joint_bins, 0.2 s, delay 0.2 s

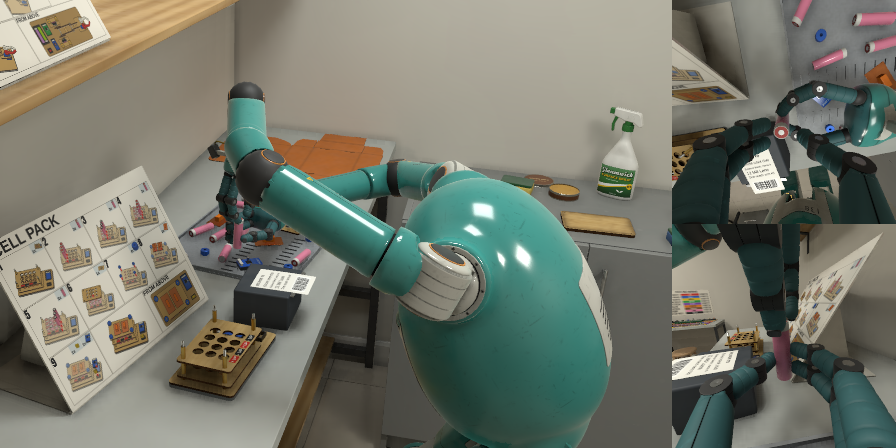R joints 56 72 -36 114 164 -26 -1, 506 -75 110, 25 97 1, 97 -25 1, 13, tips 0 -16 146, 12 14 146, -12 14 147. L joints 138 26 -78 67 -72 101 -38, 504 -72 164, 2 7 -100, -34 -94 -8, 28, tips 0 23 146, 12 -22 146, -12 -22 146. Torso joints 382. Base. Camera 28 1426 858, 17 -90 -41, -98 -21 6

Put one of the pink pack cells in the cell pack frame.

128 128 128 128 128 128 128 0 128 128 128 128 128 128 128 128 128 127 128 128 129 127 127 129 27 128 126 128 128 131 128 128 131 128 128 128 128 128
